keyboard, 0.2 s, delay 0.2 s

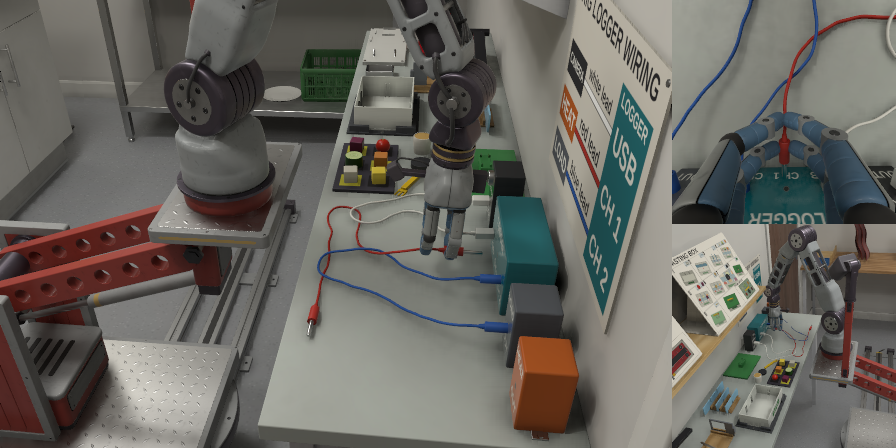R 146 586 822, -6 100 0, 12 0 99, 0, tips 19 -5 147, 18 6 147, -18 12 146, -18 -12 146. Base. Camera 644, -1 55 83, 100 2 0

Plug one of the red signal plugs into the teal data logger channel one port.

-
